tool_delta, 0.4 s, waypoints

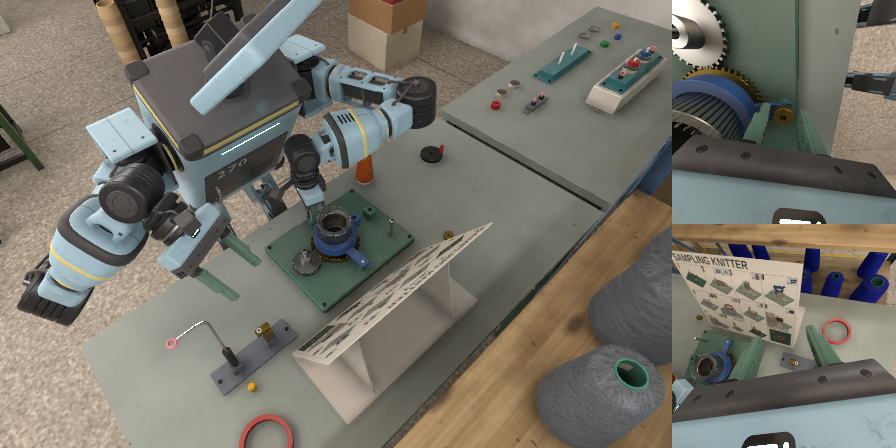R -180 574 348, 65 71 -27, -39 0 -92, 60. L -103 834 701, 1 100 1, -41 0 91, 38. Base. Camera 1750, -3 78 62, 100 4 0

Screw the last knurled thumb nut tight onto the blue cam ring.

R500500500 L500500500500501417500 B500500500
